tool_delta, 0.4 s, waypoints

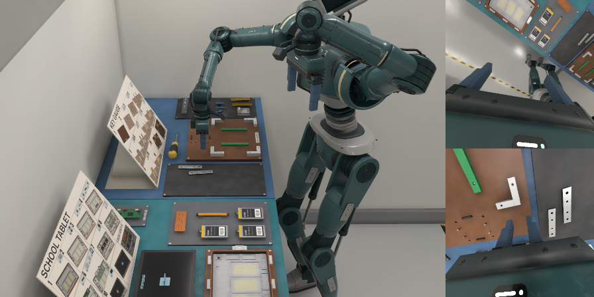R -79 1047 1708, 1 100 1, 1 1 -100, 28. L 202 588 1192, 0 100 0, -34 0 94, 110. Base. Camera 1109, 0 53 85, 100 0 0

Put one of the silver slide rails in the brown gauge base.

R455571505499499500500 L500500500 B500500500
